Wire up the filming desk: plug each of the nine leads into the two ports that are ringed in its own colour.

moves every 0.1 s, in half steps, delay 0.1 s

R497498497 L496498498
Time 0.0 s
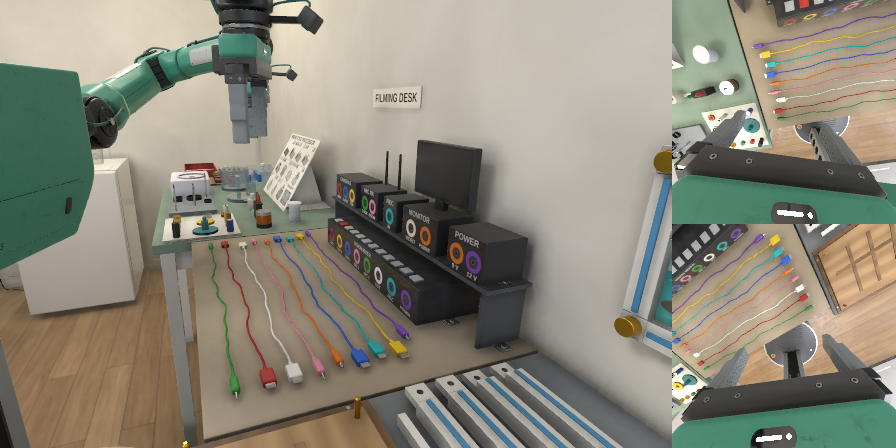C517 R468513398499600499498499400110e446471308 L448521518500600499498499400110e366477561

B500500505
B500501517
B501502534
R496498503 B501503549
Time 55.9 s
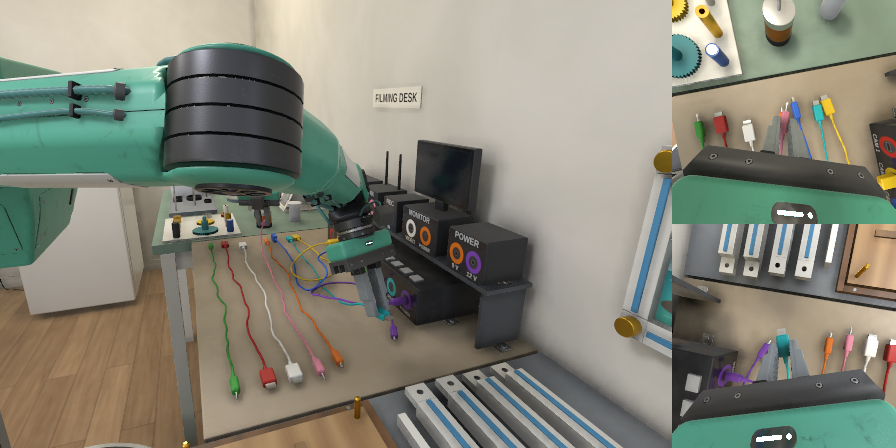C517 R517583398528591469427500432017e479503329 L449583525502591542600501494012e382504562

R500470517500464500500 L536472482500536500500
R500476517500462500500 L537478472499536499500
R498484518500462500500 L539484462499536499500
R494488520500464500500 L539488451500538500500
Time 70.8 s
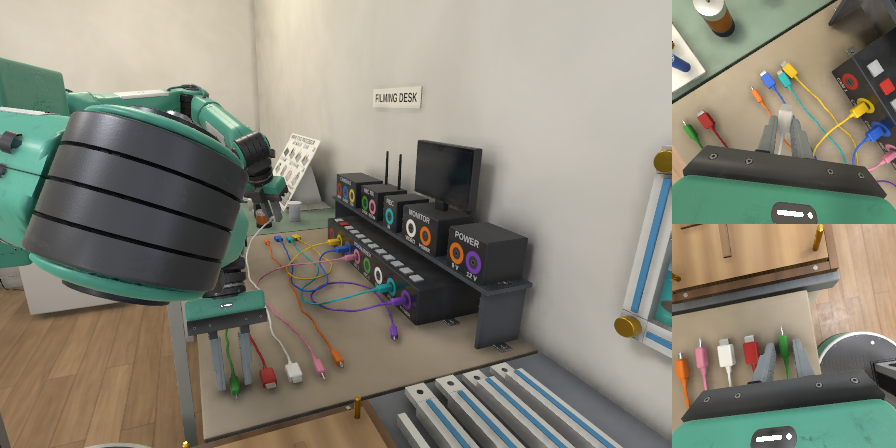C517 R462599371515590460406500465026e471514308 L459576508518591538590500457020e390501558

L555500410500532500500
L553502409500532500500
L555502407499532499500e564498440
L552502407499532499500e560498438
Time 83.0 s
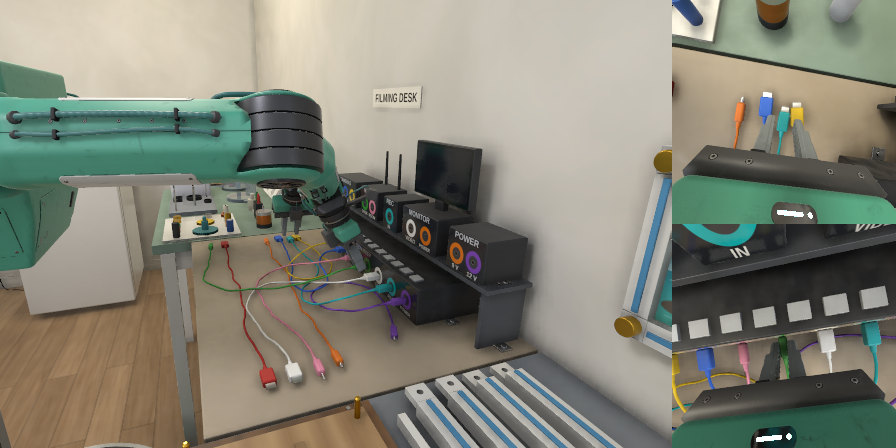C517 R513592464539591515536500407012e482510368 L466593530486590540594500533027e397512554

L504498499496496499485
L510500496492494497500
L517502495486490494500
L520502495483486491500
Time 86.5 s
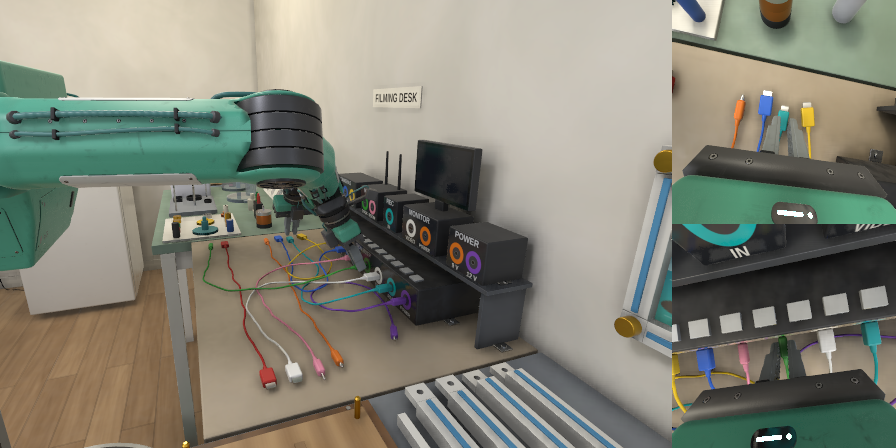C517 R513592464539591515535500406012e482510368 L466593530485591539593500536012e397513553

hold
hold
L493498493494500497500
L486500489489500494500
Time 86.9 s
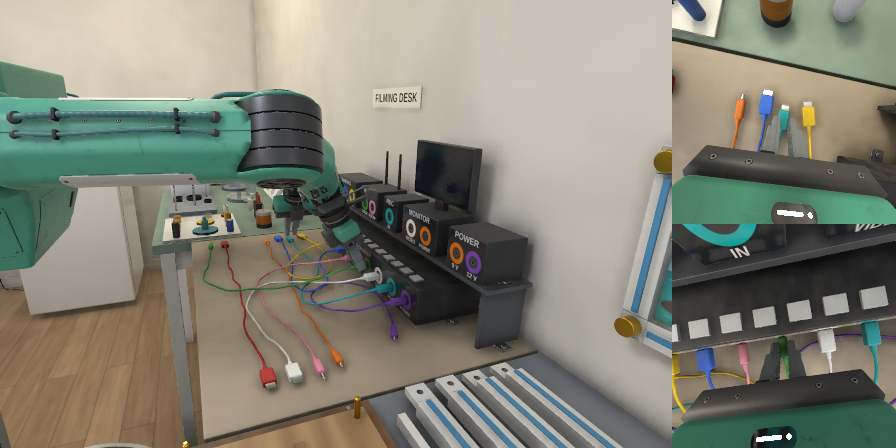C517 R513592464539591515535500406012e482510368 L466593530485591539593500536012e397513553

L478502483482502493500
L476504479477502491500
L478508480479502493500
L482514484483502494500
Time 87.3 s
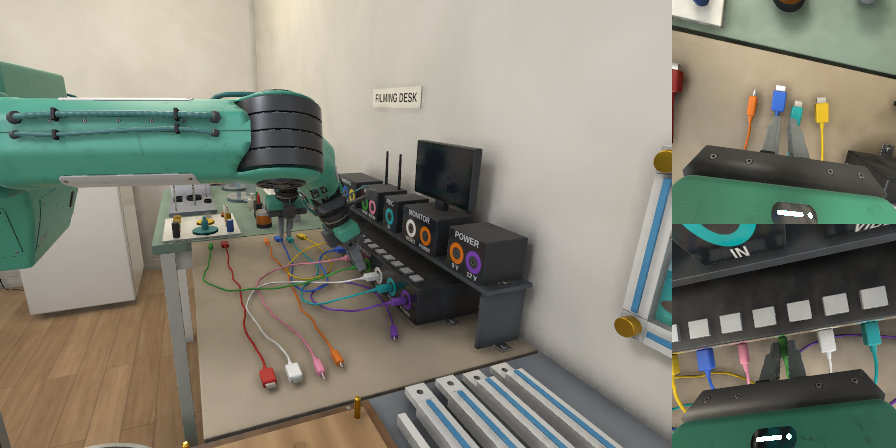C517 R513592464539591515535500406012e482510368 L461594526491596526594500535012e391514558

L490518490
L497520497
L500514497500500500500
hold
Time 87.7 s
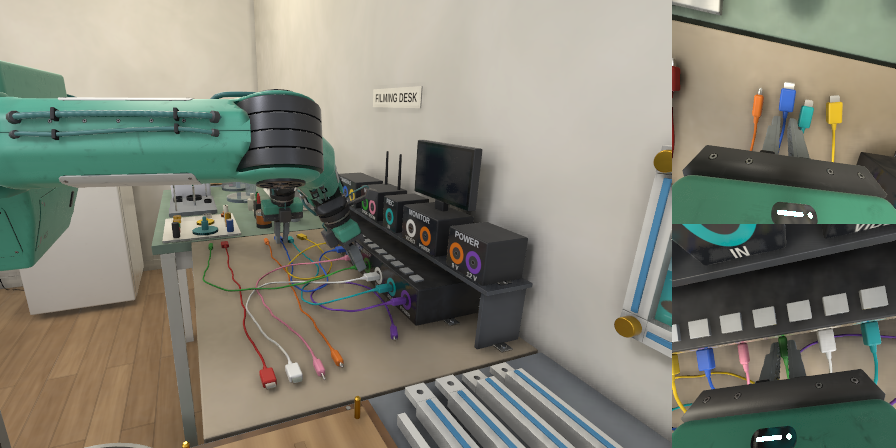C517 R513592464539591515535500406012e482510368 L460598525492598520594500535012e387517560

L492498497
L486498494e499494501
L483498491
L485498493
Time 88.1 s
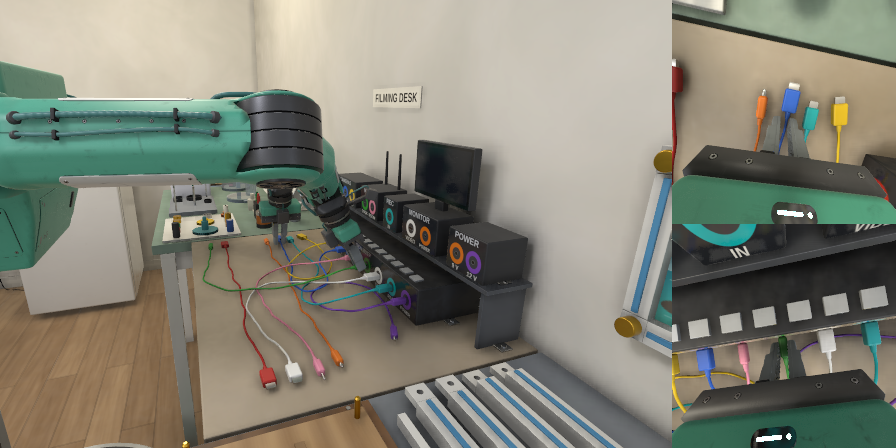C517 R513592464539591515535500406012e482510368 L458599524493598520594500535012e386517560

L490498496
L496496499
L501484499
L507470501
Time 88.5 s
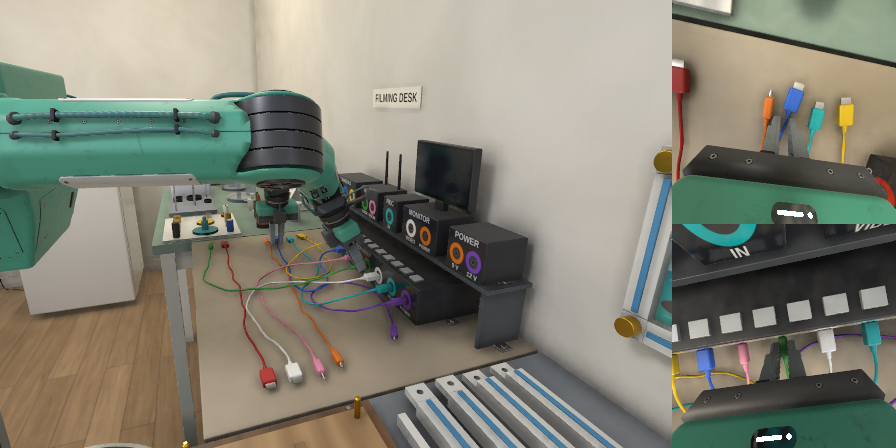C517 R513592464539591515535500406012e482510368 L456598523493598520594500535012e385516561

L517472509508498503500
L525482517517496506500
L531490520523496509500
L531494523523498509500
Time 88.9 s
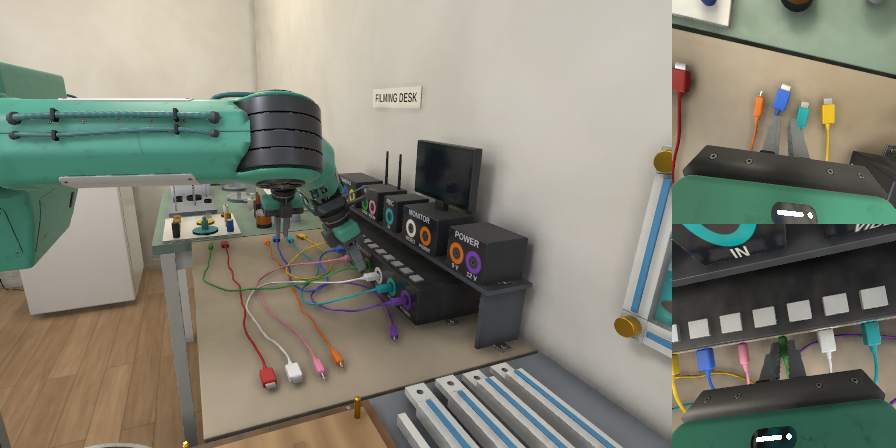C517 R513592464539591515535500406012e482510368 L461594526489596528593500537012e389514559

L525494517518498507500
L517494511514498506500
hold
L500500500503500500500
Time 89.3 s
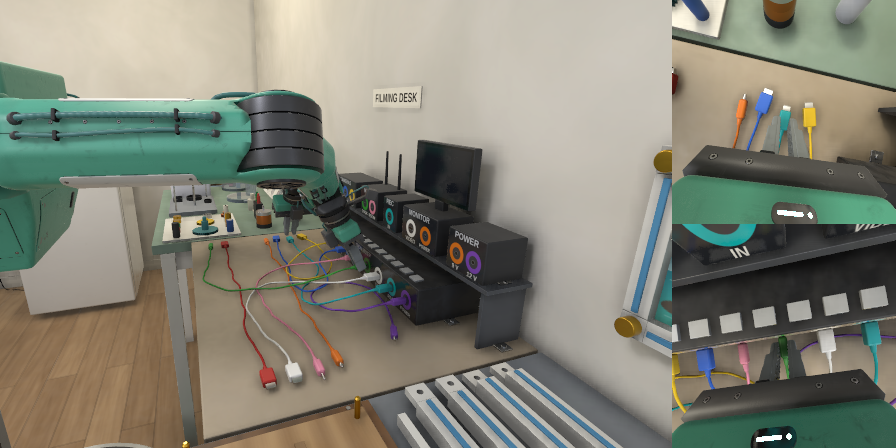C517 R513592464539591515535500406012e482510368 L466593530484591539593500538012e397513554

R500498500
hold
L500500497500500500517
L500512500
